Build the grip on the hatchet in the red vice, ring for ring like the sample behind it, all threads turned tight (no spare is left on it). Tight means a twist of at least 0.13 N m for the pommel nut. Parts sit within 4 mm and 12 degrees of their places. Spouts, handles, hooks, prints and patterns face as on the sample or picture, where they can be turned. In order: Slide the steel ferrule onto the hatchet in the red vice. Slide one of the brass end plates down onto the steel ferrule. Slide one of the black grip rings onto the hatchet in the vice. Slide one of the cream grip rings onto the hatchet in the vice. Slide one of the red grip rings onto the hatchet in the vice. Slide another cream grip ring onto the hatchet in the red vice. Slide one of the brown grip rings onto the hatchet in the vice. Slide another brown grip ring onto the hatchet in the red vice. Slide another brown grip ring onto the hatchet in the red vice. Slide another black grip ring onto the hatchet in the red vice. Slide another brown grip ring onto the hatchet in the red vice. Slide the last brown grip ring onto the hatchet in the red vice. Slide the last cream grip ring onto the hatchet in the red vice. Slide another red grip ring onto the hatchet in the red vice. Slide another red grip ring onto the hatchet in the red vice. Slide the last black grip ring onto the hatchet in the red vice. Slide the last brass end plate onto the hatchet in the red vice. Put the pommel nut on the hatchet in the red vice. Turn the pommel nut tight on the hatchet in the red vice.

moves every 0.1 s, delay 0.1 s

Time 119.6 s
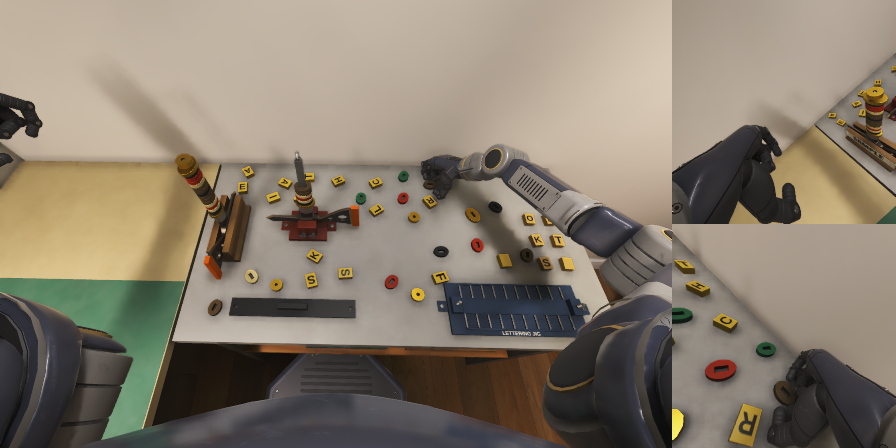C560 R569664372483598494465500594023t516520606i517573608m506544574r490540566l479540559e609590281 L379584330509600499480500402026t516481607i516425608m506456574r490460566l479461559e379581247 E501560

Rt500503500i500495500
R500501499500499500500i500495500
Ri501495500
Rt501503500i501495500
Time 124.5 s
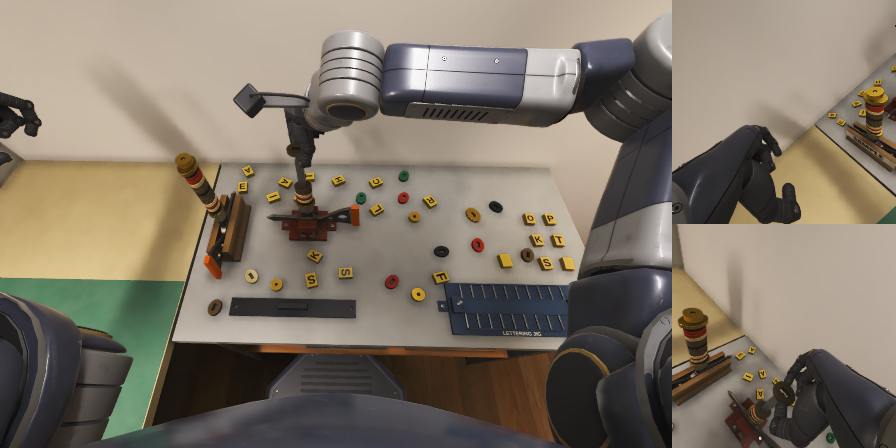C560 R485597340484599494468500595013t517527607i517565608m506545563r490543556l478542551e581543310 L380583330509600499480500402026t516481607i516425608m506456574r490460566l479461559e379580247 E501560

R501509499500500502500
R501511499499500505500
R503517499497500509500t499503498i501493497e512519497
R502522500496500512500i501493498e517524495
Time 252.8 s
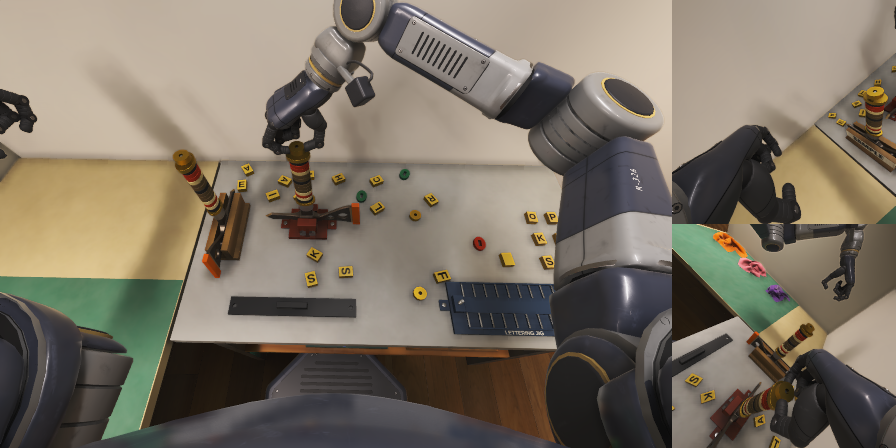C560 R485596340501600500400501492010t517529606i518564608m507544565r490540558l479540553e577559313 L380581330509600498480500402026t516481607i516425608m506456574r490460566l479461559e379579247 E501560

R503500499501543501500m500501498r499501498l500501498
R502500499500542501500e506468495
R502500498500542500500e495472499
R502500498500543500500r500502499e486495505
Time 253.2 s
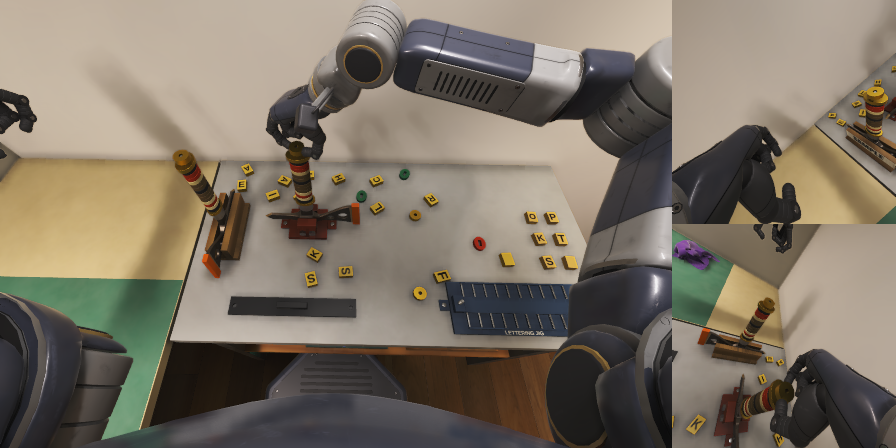C560 R486596340500600500416500554010t517529606i518564608m507545563r490541556l478541551e585548309 L380581330509600498480500402026t516481607i516425608m506456574r490460566l479461559e379579247 E501560

R502500498500546500500e476502509
R502500498500549500500
R502500498501550499500
R501500497501551499500e450484507
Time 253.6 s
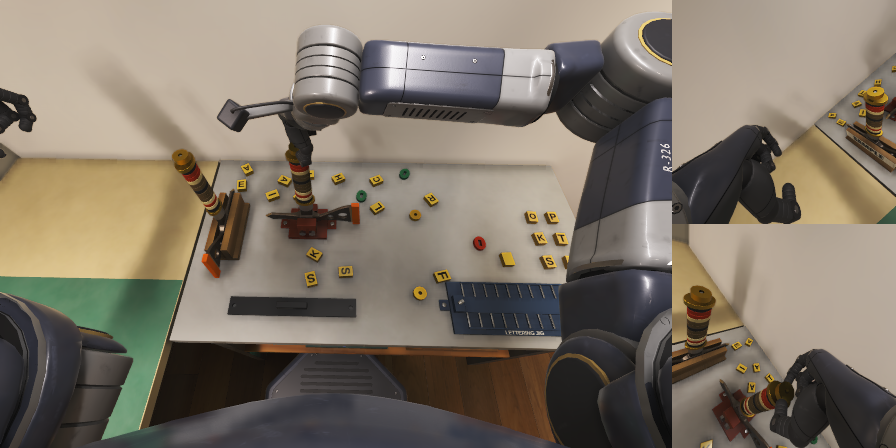C560 R486596339500600499471501596010t518529606i518564608m507545563r490543556l478541551e576544312 L380581330509600498480500402026t516481607i516425608m506456574r490460566l479461559e379579247 E501560

R501500498500552500500e448486504
R501499498500547500500
R501500498500536499500e462493498
R501500498500523500500e476488496
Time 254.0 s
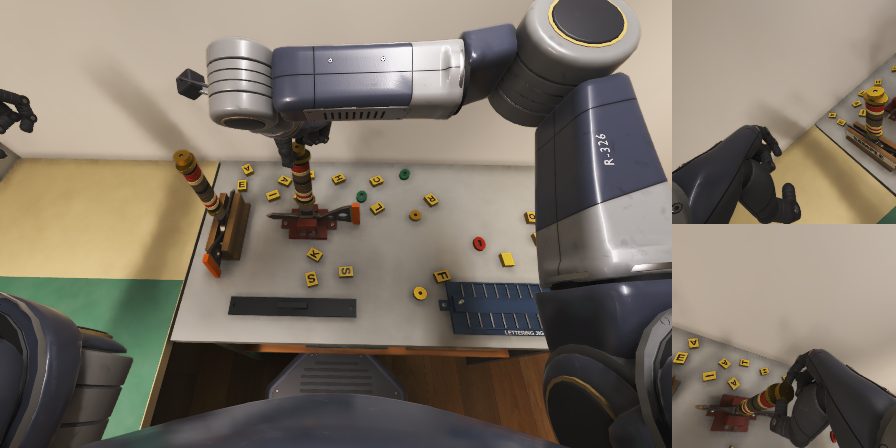C560 R486596339500600500542500591010t518529606i518564608m507545563r490543556l478541551e555540315 L380582330509600499480500402026t516481607i516425608m506456574r490460566l479461559e379579247 E501560

R501499498500511500500
hold
hold
R501499499500498500500t500505498i501493497
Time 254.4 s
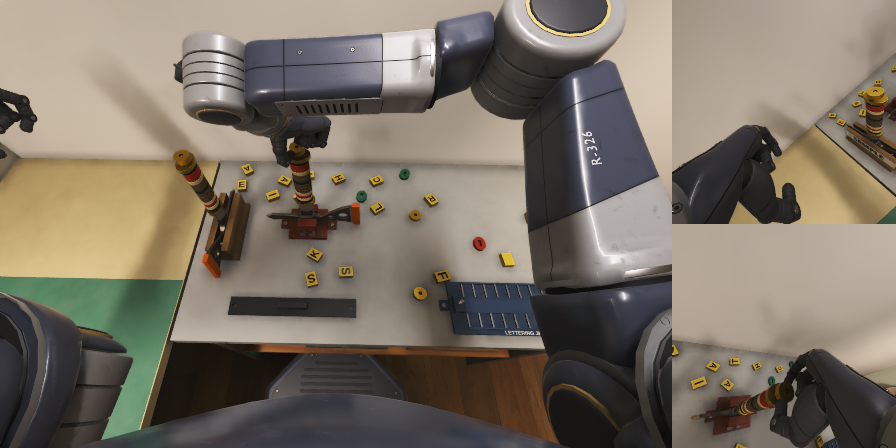C560 R486596339500600500555500583010t518529606i518564608m507545563r490543556l478541551e549537314 L380581330509600498480500402026t516481607i516425608m506456574r490460566l479461559e379579247 E501560

R501499499500495500500t500502499i500497499
R501499499501487501500t500499500i500501500
R502500500500477501500t500498500i500502500
R502500500500465500500t499496501i500502500e533496499
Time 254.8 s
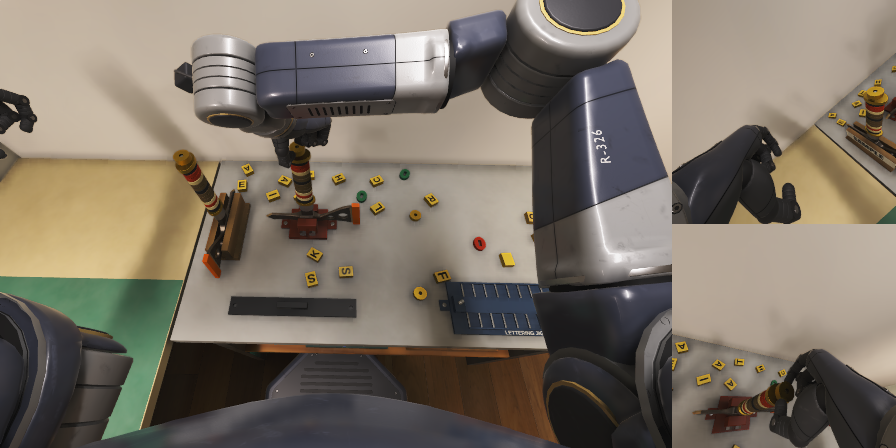C560 R486596339500600500542500591012t518528607i517566608m507545563r490543556l478541551e552537314 L380581330509600499480500402026t516481607i516425608m506456574r490460566l479461559e379579247 E501560

R502500500500455500500t499495501i500503499
R501500500500451500500t498494500i499506499m500499504r500499502l501498502e548504495
R501499500500450501500t499497499m500498507r500498506l500498505
R501499500500452501500i500503500m500498507r500499505l500499504e541516493
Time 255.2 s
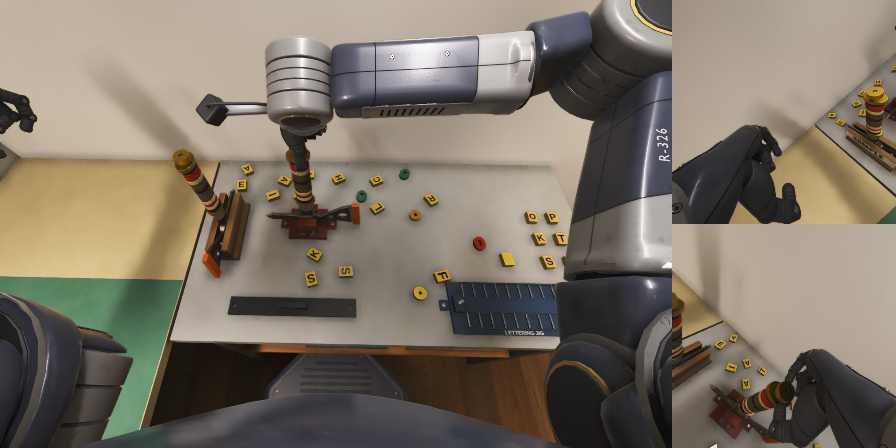C560 R486596339501600500477501597020t517522607i517571607m507544565r490542557l479540552e569537313 L380581330509600498480500402026t516481607i516425608m506456574r490460566l479461559e379579247 E501560

R500499500500455501500m499500506r500499503l500499503e534511492
R500499500500457501500i500499500m499501504r500498503l500501503
R500499500500459501500m500501503r500498504
R500499500500460501500r500499503l500501503e507529501
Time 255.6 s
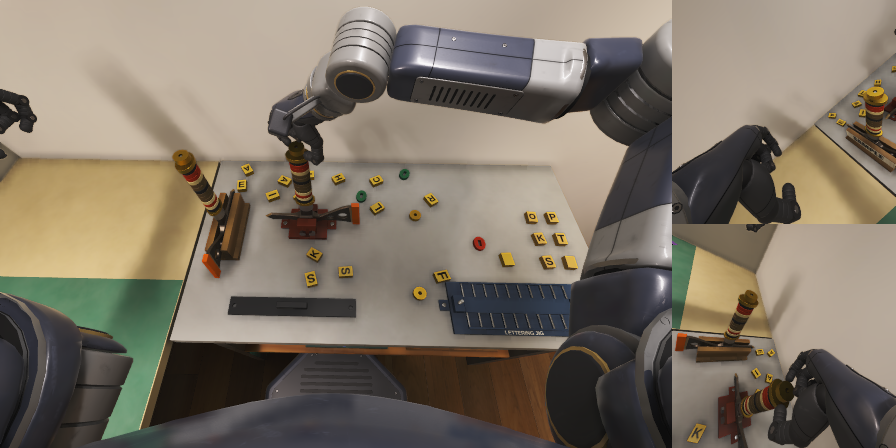C560 R486596340501600500421501561021t516522606i517572607m506543573r490540562l478540557e583543310 L380581330509600499480500402026t516481607i516425608m506456574r490460566l479461559e379579247 E501560

R500500500500459500500m500500501r500500502e496526504
R500500499501458500500r500501502l501499502e488521506 Le500500501
R500500499501454500500
R500499499500451500500e466516511
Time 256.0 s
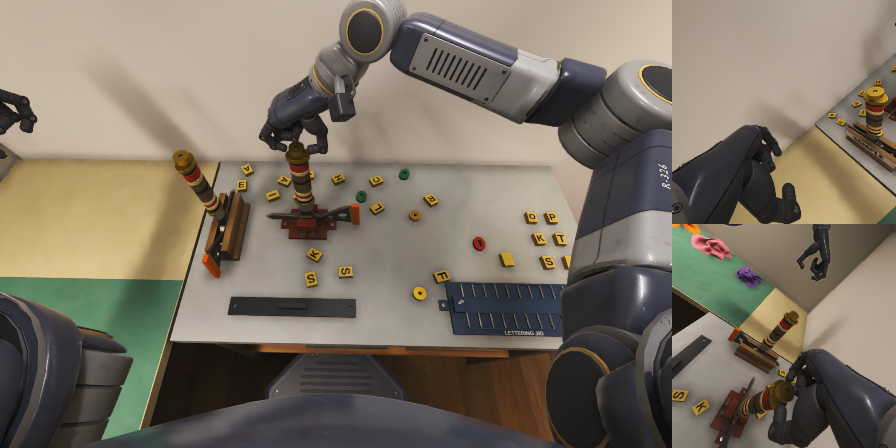C560 R485596340501600500400501503021t516522606i517571607m506543574r490540566l478540559e583554311 L379581330509600498480500402026t516481607i516425608m506456574r490460566l479461559e379579247 E501560

R500499498500450500500
R500500498501450500500e450501510
R500500498500458500500
R501499498500469500500
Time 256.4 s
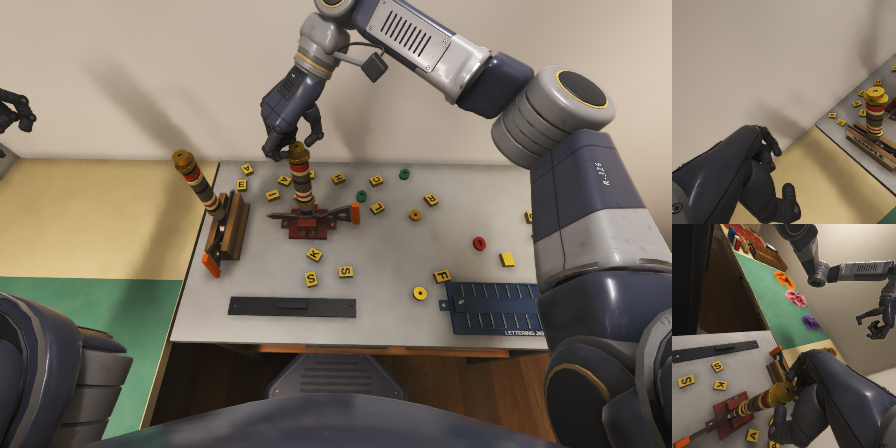C560 R485596339500600500425500434021t516522606i517571607m506543574r490540566l479539560e566559315 L380581330509600498480500402026t516481607i516425608m506456574r490460566l479461559e379579247 E501560

R502499498501482500500
hold
R502500499500499500500
hold
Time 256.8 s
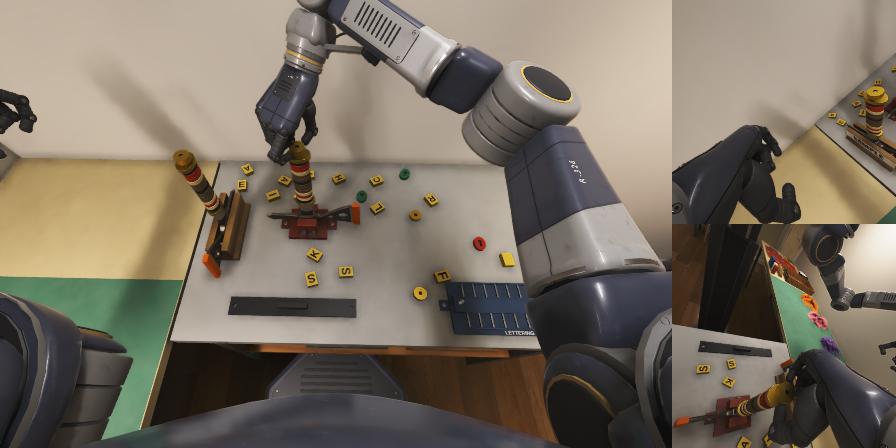C560 R485596339500600500441500419021t516522606i517571607m506543574r490540566l479539560e556558316 L380581330509600499480500402026t516481607i516425608m506456574r490460566l479461559e379579247 E501560

hold
Rt500502500i500498500
R501499499t501505500i501495500
hold
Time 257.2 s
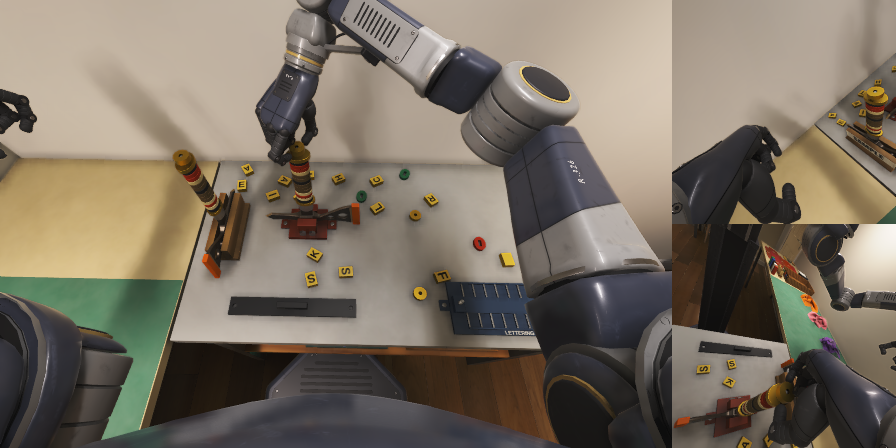C560 R485596339500600500441500419019t516523606i517570607m506543574r490540566l479539560e556558316 L380581330509600498480500402026t516481607i516425608m506456574r490460566l479461559e379579247 E501560

Ri501495500
Rt500502500i500495500
Ri500498500
Rt500502500i499501500
Rt500500499i500498499
Rt500503499i501494498m500500498r500500498l500500498
Rt501505497i502491496m500500497r500500497
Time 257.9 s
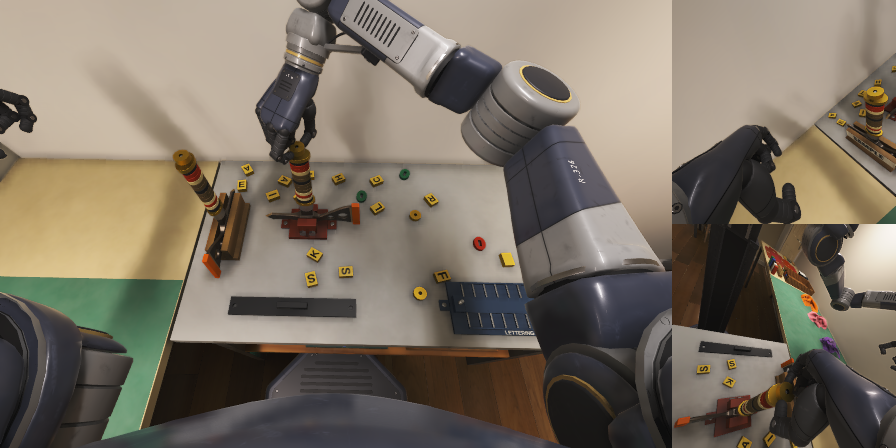C560 R485596339500600500441500419012t517527606i517566608m506543574r490540566l479539560e556558316 L380581330509600498480500402026t516481607i516425608m506456574r490460566l479461559e379579247 E501560

R501500499500501500500t501506498m500500497l501500497e500497500
R501500499500509500500t501507498i502491497m500500497r500500497e509498500
R502499500500520500500i501492497m500500497r500500497l501501497
R503499500501533500500m500500497r500500497
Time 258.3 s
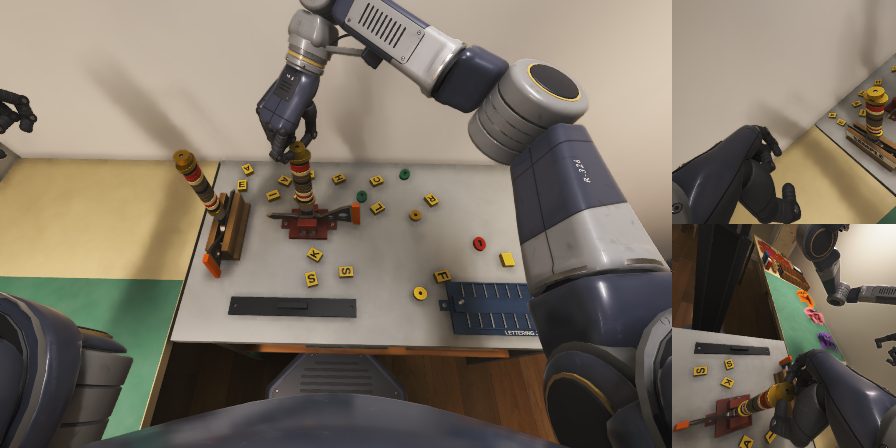C560 R485596339500600500433500425010t517528606i519564607m506543570r490540563l479539557e558557316 L380582330509600499480500402026t516481607i516425608m506456574r490460566l479461559e379579247 E501560

R503500500501544500500m500500497r500500497l500500498e546504493
R503500500500550501500m500500497r500500497l500500498
R503499500500551501500e541489489
R502499500500548501500m500500497r500501498l500501498e531472489
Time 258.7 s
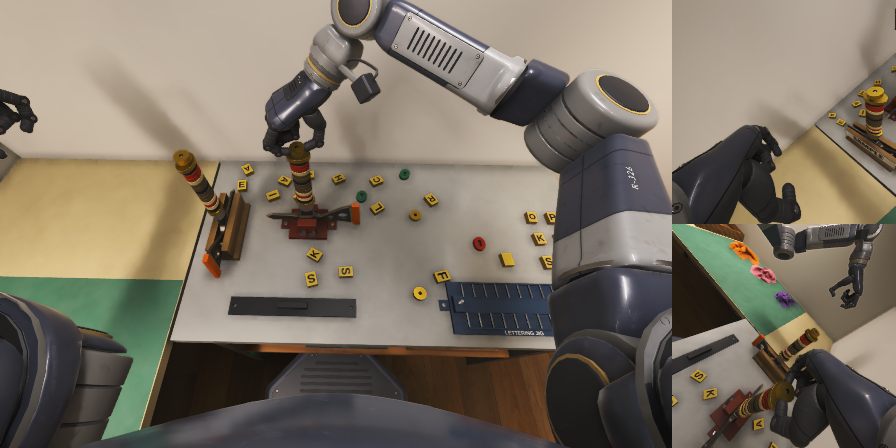C560 R485596340500600500402500482010t517529606i518564608m506543566r490540559l479540554e576558313 L380582330509600499480500402026t516481607i516425608m506456574r490460566l479461559e379579247 E501560

R502499499500544501500
R503499499500541500500e508462492
R502500499500540500500m500501499r499501499l500501498
R502500499501540500500e491472498
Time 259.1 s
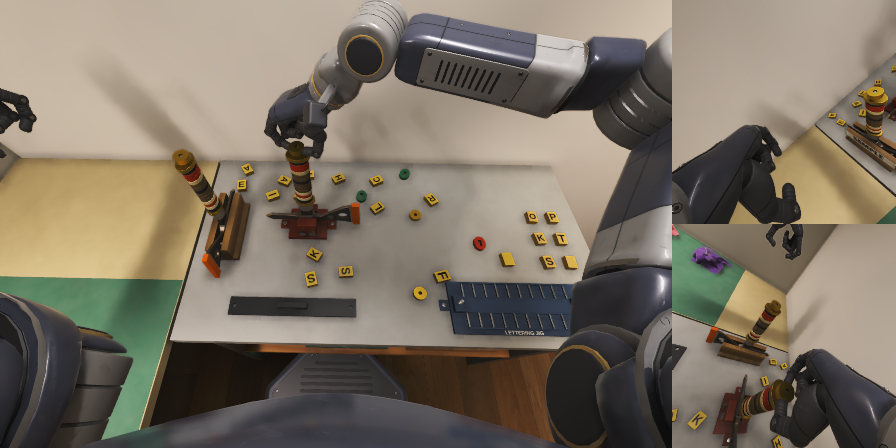C560 R486596340500600499411501546010t518529606i518564608m506544564r491541558l479541552e585544309 L380581330509600498480500402026t516481607i516425608m506456574r490460566l479461559e379579247 E501560

R502500498501542500500e485498506
R502500498500545500500r500501499e476505510
R502500498500547500500
R502500498500550500500
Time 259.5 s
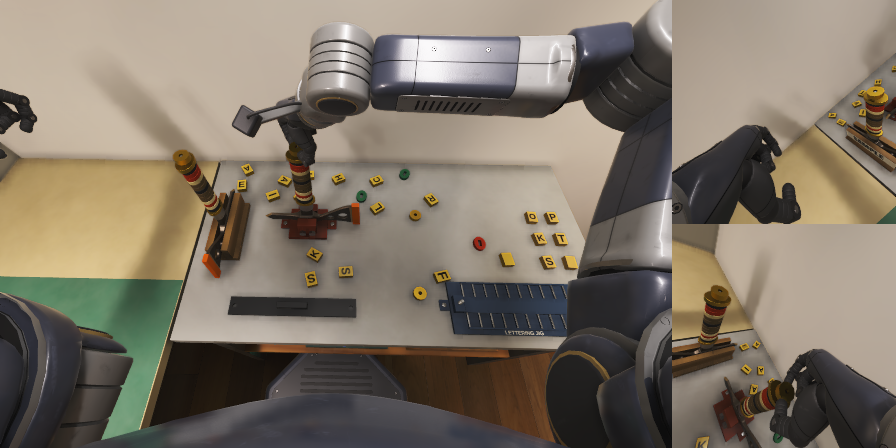C560 R486596339500600500457500590010t518529606i518564607m506544563r490542556l478542551e579539310 L380581330509600498480500402026t516481607i516425608m506456574r490460566l479461559e379579247 E501560

R501499498500551500500e450492507
R501500498500551500500e447491503
R501500498501546500500e453494500
R501499498501535500500
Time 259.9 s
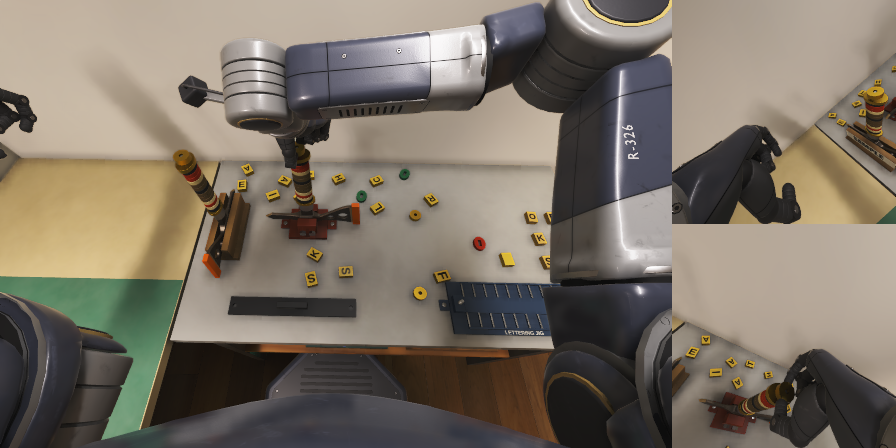C560 R486596339500600500531500595010t518529606i518564607m506544563r490542556l478542551e558535313 L380581330509600499480500402026t516481607i516425608m506456574r490460566l479461559e379579248 E501560

R501499498500522500500
hold
R502499498500502500500
hold
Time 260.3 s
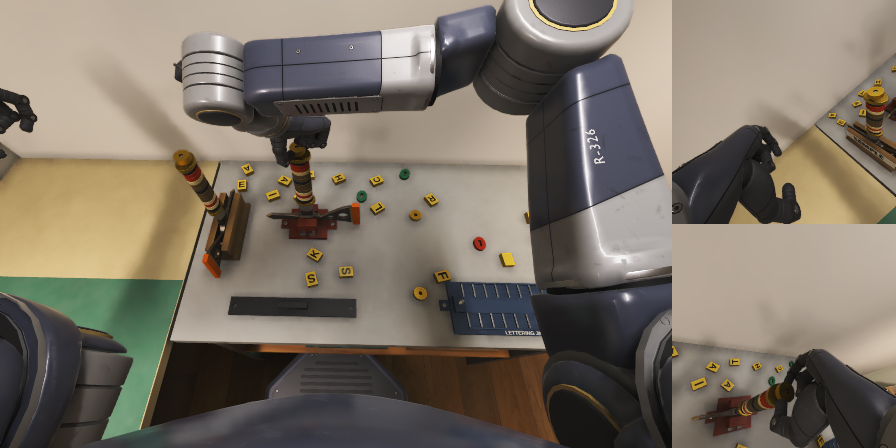C560 R486596339500600500556500583010t518529606i518564608m506544563r490542556l478542551e549536313 L380581330509600498480500402026t516481607i516425608m506456574r490460566l479461559e379579247 E501560

hold
R501499499500498500500t500503499i501496499
R501499499500495500500t499500500i500499500
R502500499500487500500t500498500i500501500e510494499
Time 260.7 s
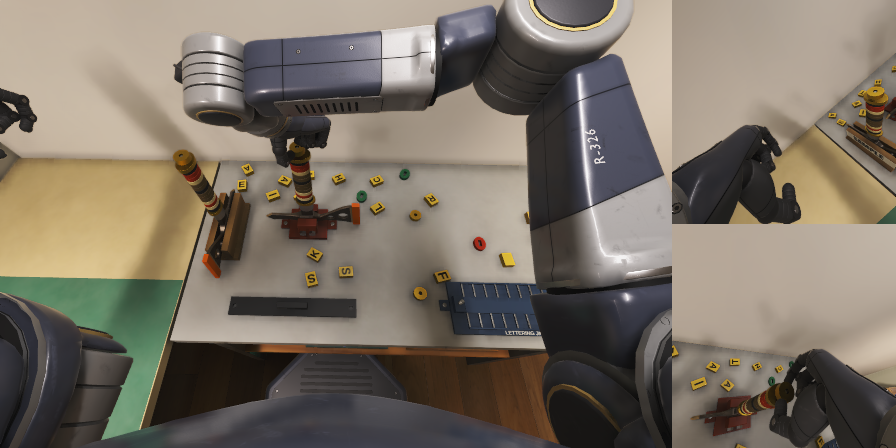C560 R486596339500600500554500584011t518529607i518565608m506544563r490542556l478542551e549536313 L380581330509600498480500402026t516481607i516425608m506456574r490460566l479461559e379579247 E501560

R502500500500478500500t500497500i500502500
R502500500500465500500t499496500i499504499
R501500500500455501500t499494501i499506499m500499503r500499502l500499501e544500498
R501499500500451501500t499496500m500500506r500497503l500498505
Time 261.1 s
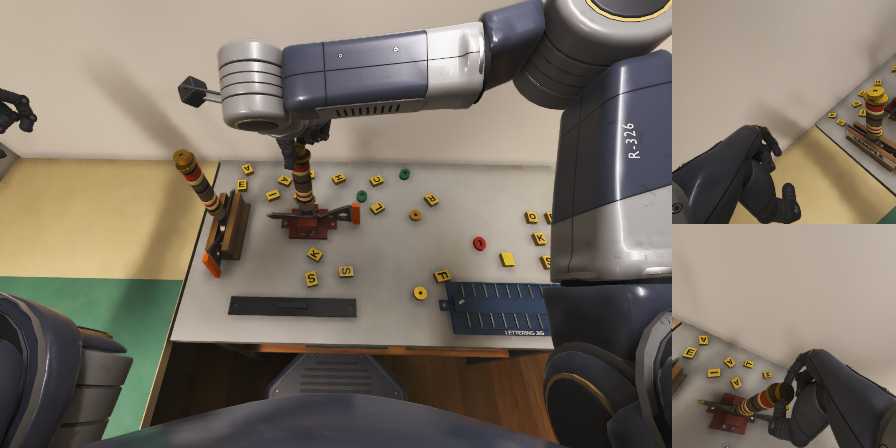C560 R486596339501600500515500599016t518525607i517568608m506544563r490542556l478542551e558534313 L380581330509600499480500402026t516481607i516425608m506456574r490460566l479461559e379579247 E501560

R501498500500450500500m500499507r500499506l500499504e548510494
R501499500500452500500m500500506l501498504
R500499500500455501500m500500505r500499503l501499504e534513493
R500499500500457501500r500500502l501499504
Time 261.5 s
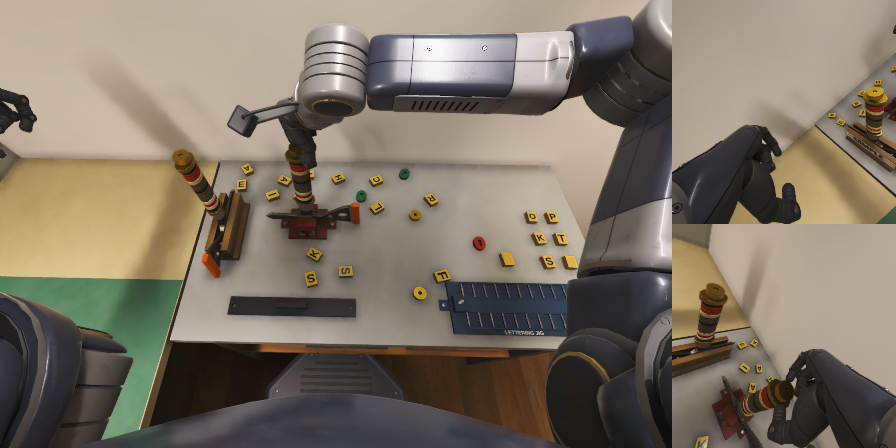C560 R486596339501600500445501584021t517522607i517572607m506543571r490540562l478539556e577538310 L380581330509600499480500402026t516481607i516425608m506456574r490460566l479461559e379579247 E501560

R500499500500459501500m500500502r500500502
R500500500500460501500m500500501r500500502e507531502
R500500500500459501500m500500501r500500502l500500501e498526504
R500500500500458500500r500500502
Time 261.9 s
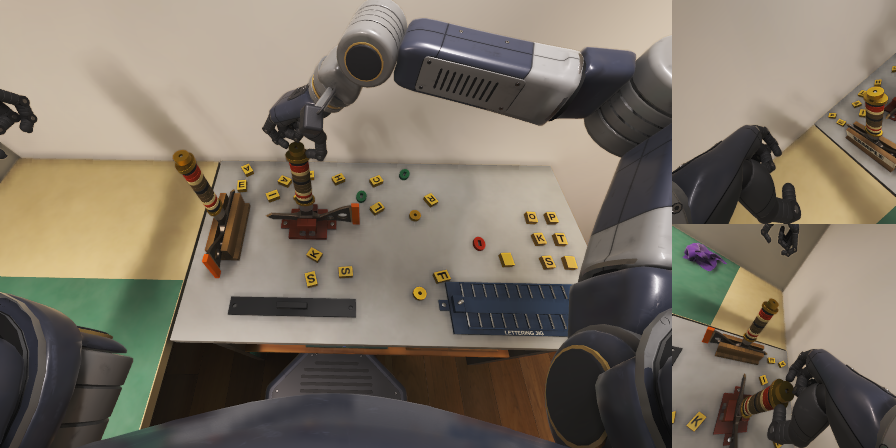C560 R486596340500600500407500536021t517522607i517572607m506544574r490540564l479539559e585547309 L380582330509600499480500402026t516481607i516425608m506456574r490460566l479461559e379579247 E501560

R500499499500455500500e478525510
R500500498500451500500e468517511
R500500498501449500500
R499499498501450500500
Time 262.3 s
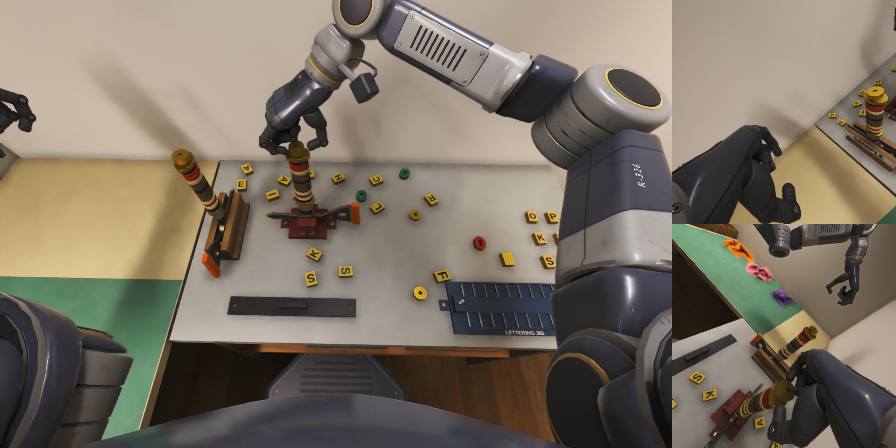C560 R485596340500600500405500467021t517522607i517572607m506544574r490540566l479539559e577556313 L379581330509600498480500402026t516481607i516425608m506456574r490460566l479461559e378579247 E501560

R500499498500458500500e453496507
R501500498500469500500
R502499498501482500500
hold
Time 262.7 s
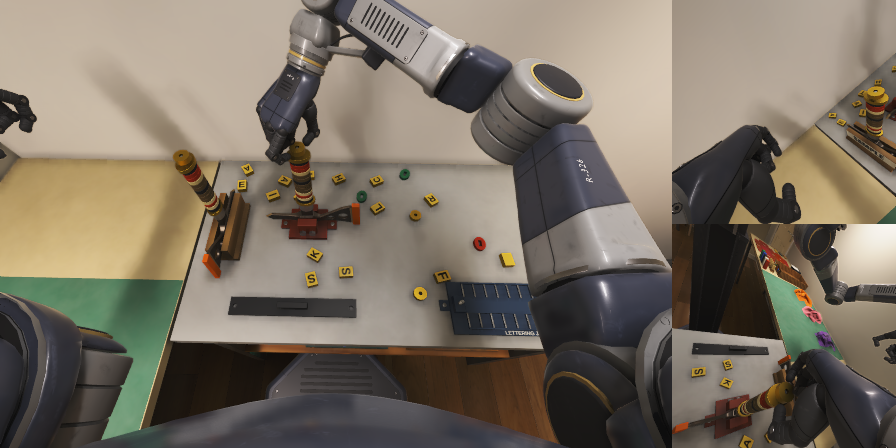C560 R485596339500600500438500422021t517522607i517572607m506544574r490540566l479539559e559557316 L380581330509600499480500402026t516481607i516425608m506456574r490460566l479461559e379579247 E501560

R502499499500499500500
hold
hold
Rt500503500i500498501
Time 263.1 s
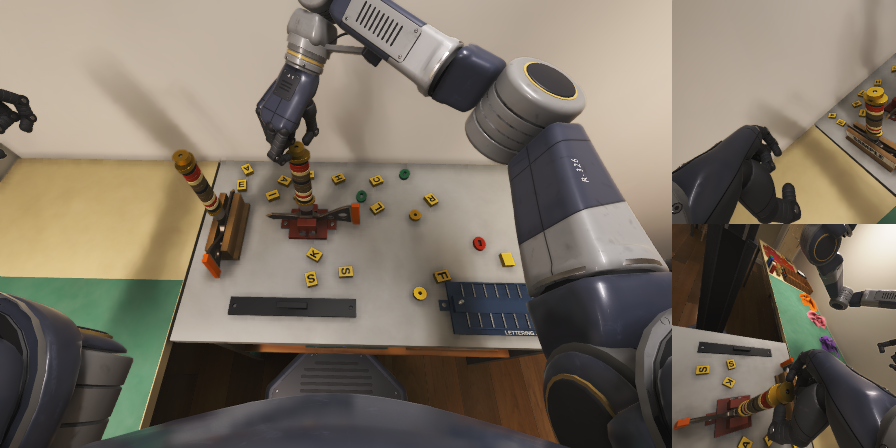C560 R485596339500600500440500420021t517522607i517572607m506544574r490540566l479539559e557557316 L380581330509600498480500402026t516481607i516425608m506456574r490460566l479461559e379579247 E501560

Rt500505500i500496501
Ri500495501
Rt500503500i501495500
Ri501494500
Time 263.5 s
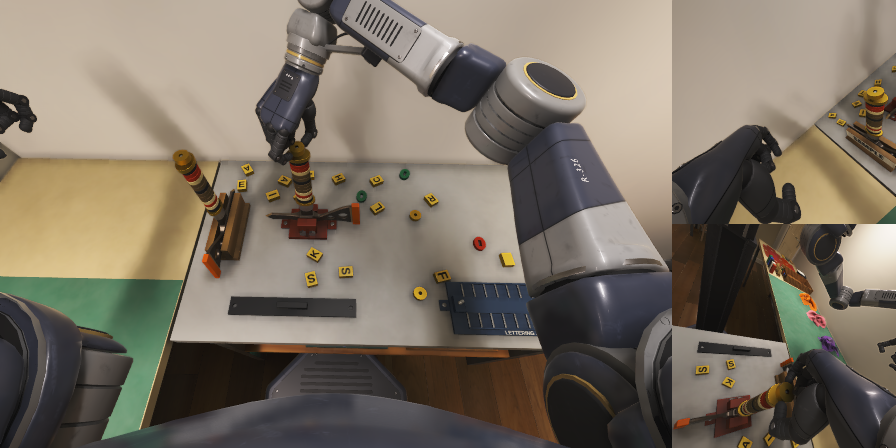C560 R485596339500600500440500420015t517526607i517568608m506544574r490540566l479539559e557557316 L380581330509600498480500402026t516481607i516425608m506456574r490460566l479461559e379579247 E501560

Rt500502500i501494500
Rt500501500i500500499
Rt500501499i500497498
Rt501504498i501495497m500500497r500500498l500501498
Rt501506497i502492496r500500497l501500497
R501500499500501500500m500500497l501501497
R501499499500509500500t500507498i501491497m500500497r500500497l501501497
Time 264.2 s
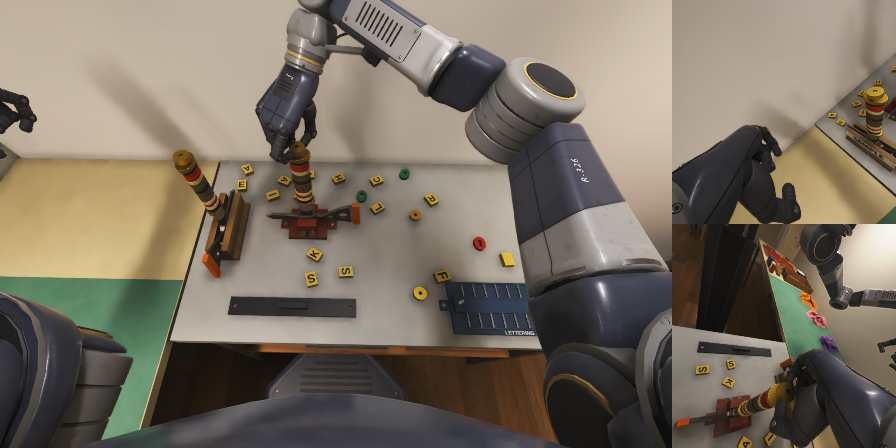C560 R485596339500600500440500420011t517528606i518565608m506544572r490540564l479539558e557557316 L380581330509600498480500402026t516481607i516425608m506456574r490460566l479461559e379579247 E501560

R502499500500520500500m500500497r500500497e522500499
R502499500501533500500m500500497l500500498
R503500500501544500500m500500497r500500497l500500498
R503500500500550501500e546496490
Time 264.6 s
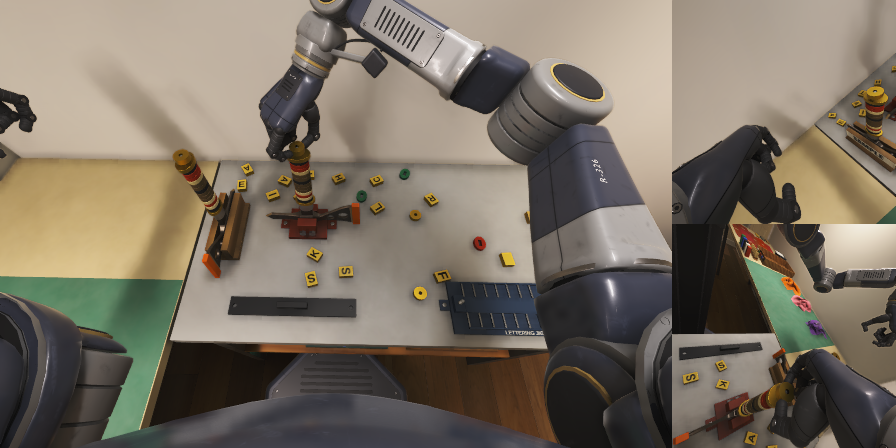C560 R485596340501600500419501441010t517528606i518564608m506544568r490540561l479540555e566557315 L380581330509600499480500402026t516481607i516425608m506456574r490460566l479461559e379579247 E501560

R503500500500551501500t501506497m500500497r500501497l500501498
R502499500500548500500e529474489
R502499500500544500500m500500497l500501498e517461490
R503500499500541501500m500501498r499501499
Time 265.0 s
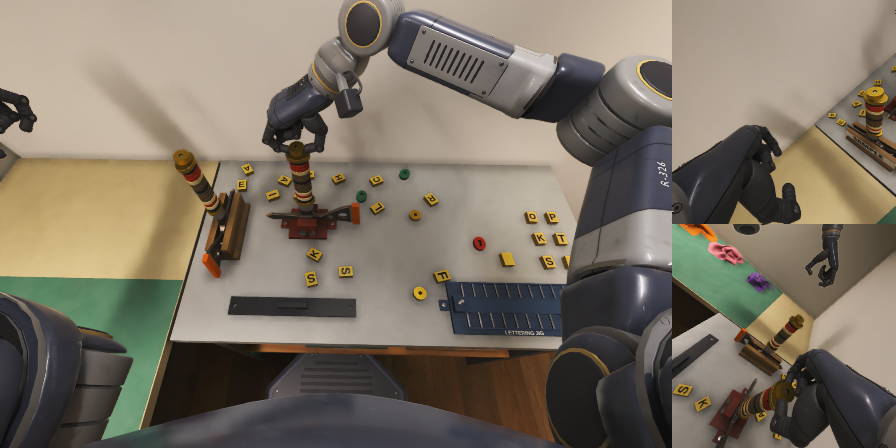C560 R485596340501600500401501511010t517529606i518564608m506544565r490540558l479541552e583551311 L380581330509600498480500402026t516481607i516425608m506456574r490460566l479461559e379579247 E501560

R503499499501539501500
R503500499500539500500e489471497
R502500498500541500500r500501499e483493505
R502499498500544500500e476505510
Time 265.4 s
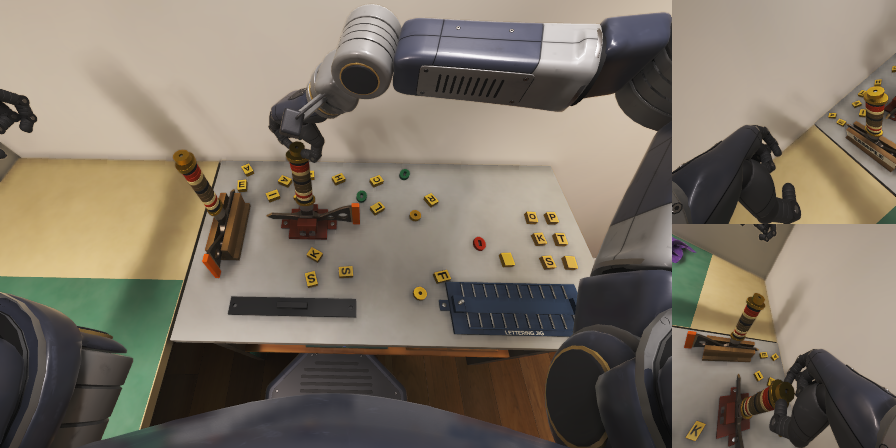C560 R486596340500600500424500565011t518529606i518564608m506545563r490541557l478542551e583535308 L380581330509600498480500402026t516481607i516425608m506456574r490460566l479461559e379579247 E501560

R502500498500547500500
R502500498500550500500
R501499498500551500500e449490506
R501500498500551500500
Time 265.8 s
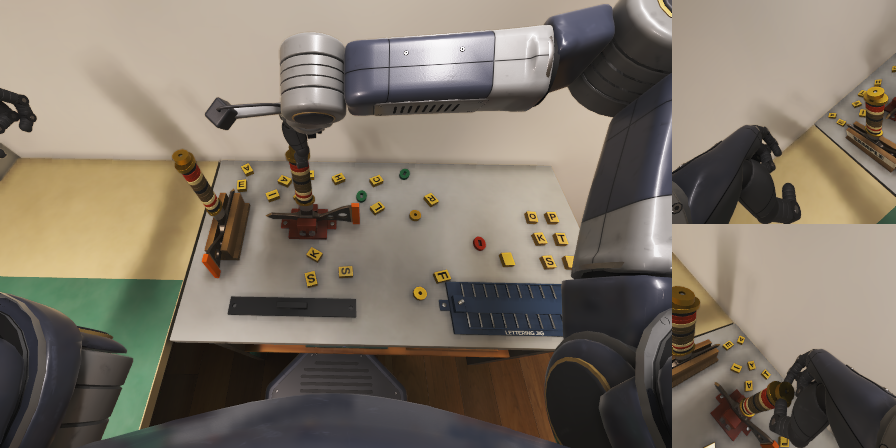C560 R486596339500600500484500599011t518529606i518564608m506545563r490542556l478542551e569535312 L380581330509600498480500402026t516481607i516425608m506456574r490460566l479461559e379579247 E501560

R501500498500546500500e453498501
R502500498500536499500
R502499498500524499500t499505498i501492497r500501499e476500498
R501499498500511500500t499502499i501494498
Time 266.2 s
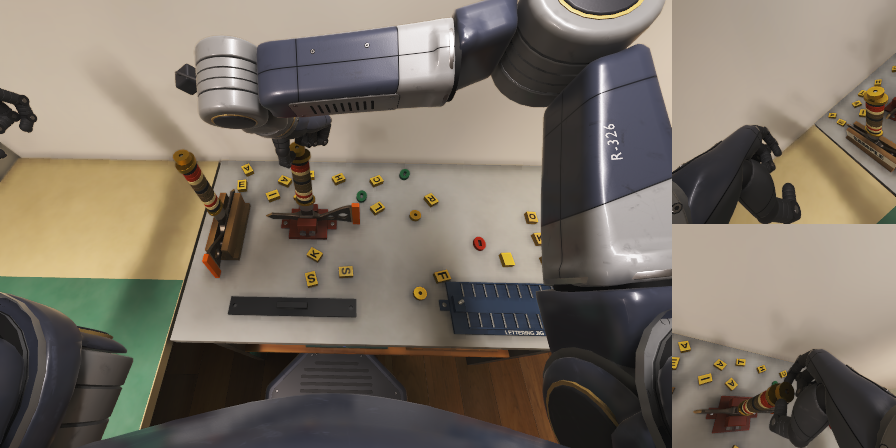C560 R486596339500600500549500587011t518529606i518564608m506545563r490542556l478542551e550533313 L380581330509600498480500402026t516481607i516425608m506456574r490460566l479461559e379579247 E501560

Rt499501499i501495498r500501500
Rm500500501r500500501l500500501
hold
R501500498500499500500i500497499
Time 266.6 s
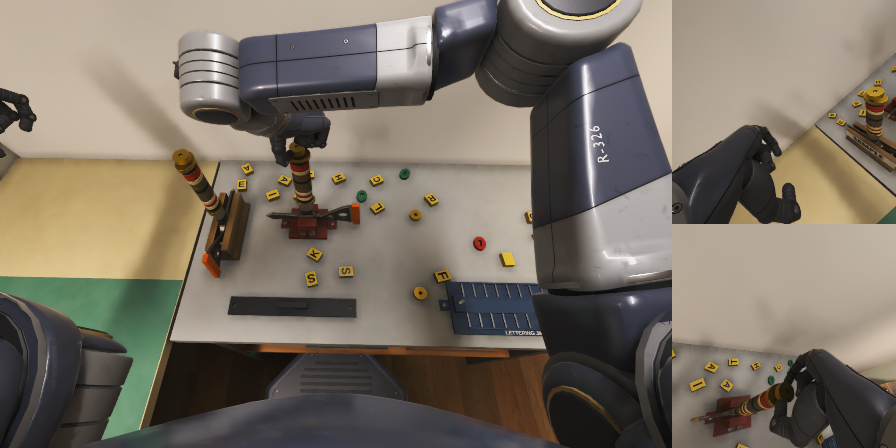C560 R486596339500600500558500582011t518528607i518564608m506545563r490543556l478542551e547533312 L380581330509600498480500402026t516481607i516425608m506456574r490460566l479461559e379579247 E501560

R501500498500498500500t500501500i500499500m500500499r500500499l500500499
R502500499500493500500t500499500i500501500m500500499
R502499499500484500500t500497500i500502500
R502500500500472501500t499496500i500504500
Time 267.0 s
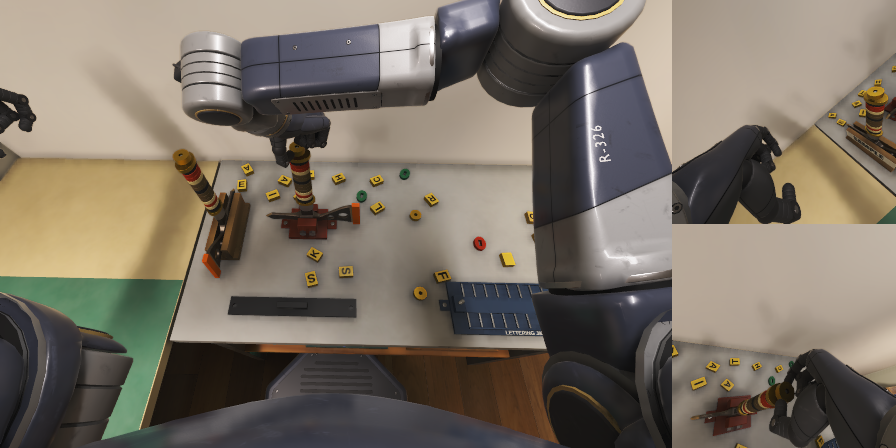C560 R486596339500600500554500584012t518528607i517565609m506545563r490542556l478542551e549533312 L380581330509600499480500402026t516481607i516425608m506456574r490460566l479461559e379579247 E501560

R501500500500460501500t498494500i499506499m500499502r500499502l500500501e538496499
R501499500500453500500t499496500m500499506r500499504l500500503
R501499500500451500500m500498507r500497505l501499503e548503495
R501499500500452501500m500499507r500499506l501498505
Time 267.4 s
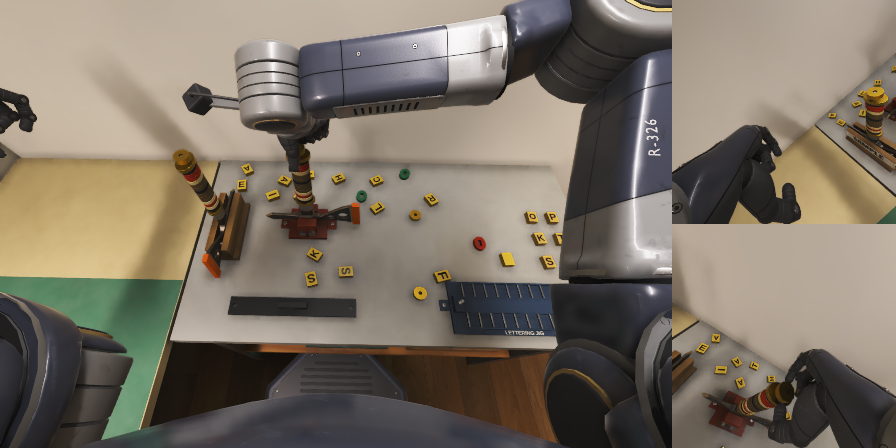C560 R486596339501600500501500600020t517522607i517571608m506544565r490541558l478542552e564532312 L380581330509600499480500402026t516481607i516425608m506456574r490460566l479461559e379579247 E501560

R500499500500453501500m500500505l501499503e542516494
R500499500500455501500t500501500i500499500m500501504r500501503
R500499500500458501500r500500502l500500502
R501499500500459501500r500500502
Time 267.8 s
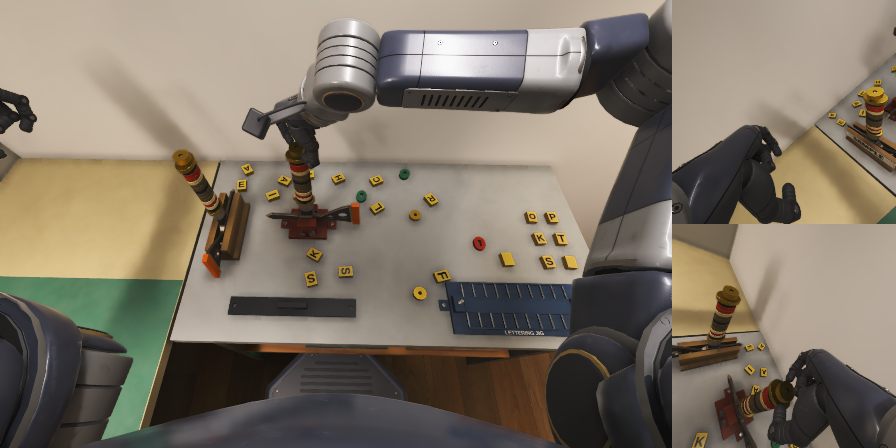C560 R486596339501600500435501576021t517522607i517572608m506543573r490540563l479540556e581538309 L380581330509600499480500402026t516481607i516425608m506456574r490460566l479461559e379579247 E501560

R501500500500459500500r500500502e507531502
R500500500501459500500l500500501e494538506
R499499500501457500500l500500501
R500500499500454500500
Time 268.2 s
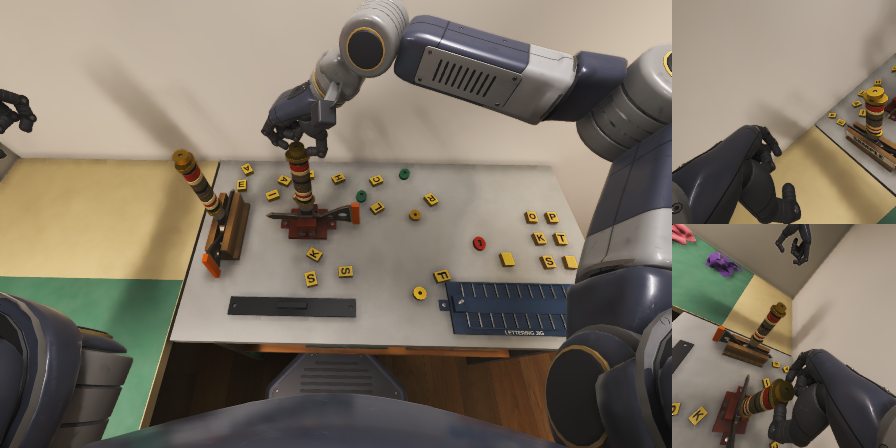C560 R485596340500600500403500524020t517523607i517571608m506544574r490540566l478540558e584553310 L380581330509600499480500402026t516481607i516425608m506456574r490460566l479461559e379579247 E501560

R500500498500451500500
R500500498501450500500l501499501
R500500498501454500500e455493509
R500499498500463500500
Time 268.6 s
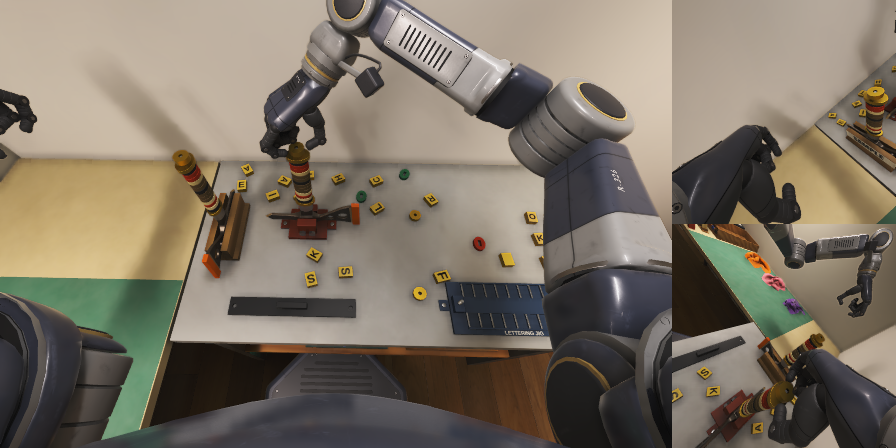C560 R485596340500600500411500454020t517523607i517571608m506544574r490540566l478540559e570561314 L380582330509600498480500402026t516481607i516425608m506456574r490460566l479461559e379579247 E501560

R501498499500475500500
hold
R502500499501497500500
hold
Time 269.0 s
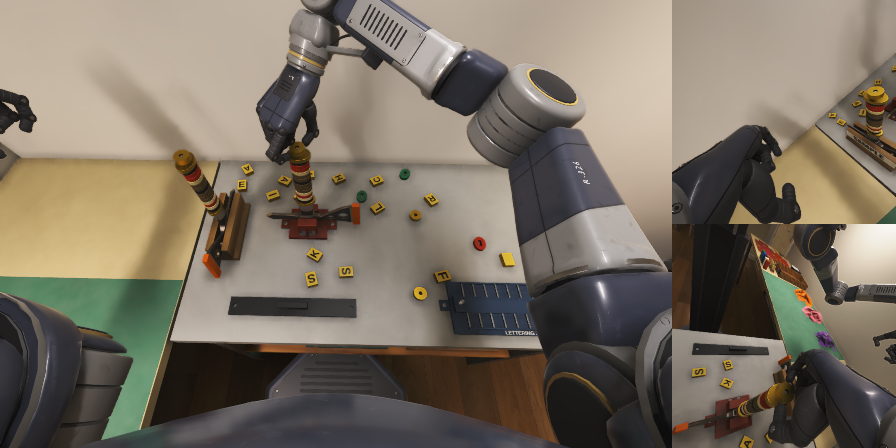C560 R485596339500600499435500424020t517523607i517571608m506544574r490540566l479539560e558558316 L380581330509600499480500402026t516481607i516425608m506456574r490460566l479461559e379579247 E501560

hold
R501499499500501500500t501505500i501495500
hold
Ri501495500
